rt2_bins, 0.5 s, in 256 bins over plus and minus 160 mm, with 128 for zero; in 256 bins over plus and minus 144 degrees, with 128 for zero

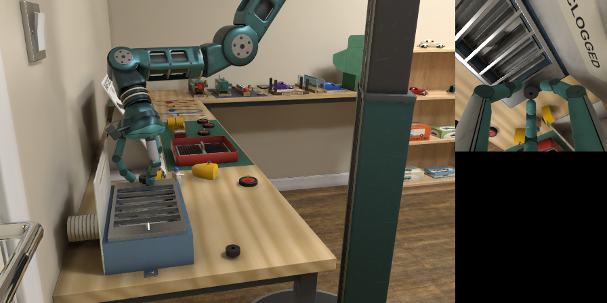R 395 301 87, 0 0 -100, 78 -63 0, 37, tips 0 -27 152, 23 13 152, -24 14 153. Base. Camera 20 1047 401, 23 -92 -30, -97 -24 0

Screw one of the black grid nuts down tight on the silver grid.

0 128 128 128 128 128 180 191 128 128 128 128 128 128 128 128 128 128 128 128
